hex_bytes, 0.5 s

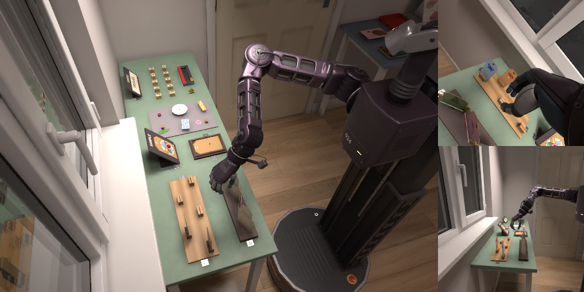R 23 859 556, 3 100 0, -84 2 -55, 21, tips 13 23 104, 17 56 105, 4 56 105, -11 57 103, -24 59 92. Base. Camera 1056, 0 76 65, 100 0 0

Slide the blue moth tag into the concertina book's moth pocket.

B25C598B97D77E5AFEBCE800800800800800800800800800800800800800800800800800800
